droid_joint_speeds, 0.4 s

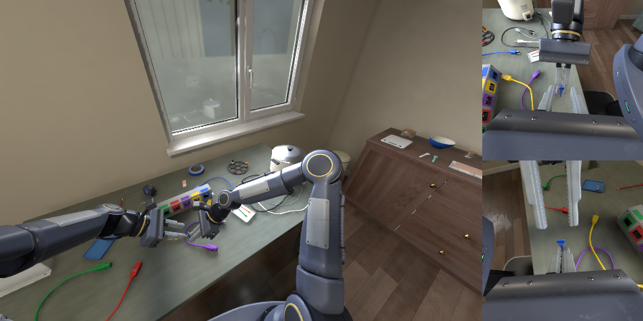R joints 15 45 38 111 -4 25 -74, 421 40 163, 0 71 -71, 100 0 0, 4. L joints -17 25 -22 111 45 57 58, 420 72 228, 0 -74 -68, -100 0 0, 31. Torso joints 523. Base. Camera 55 -29 772, 76 -27 -60, -33 -94 0

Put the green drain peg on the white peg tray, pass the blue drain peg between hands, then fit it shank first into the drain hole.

[0.00, 0.00, 0.00, 0.00, 0.00, 0.00, 0.00, 1.00, -0.01, 0.07, 0.04, 0.01, 0.07, -0.08, -0.03, 0.72, 0.000, 0.000, 0.000, 0.000]
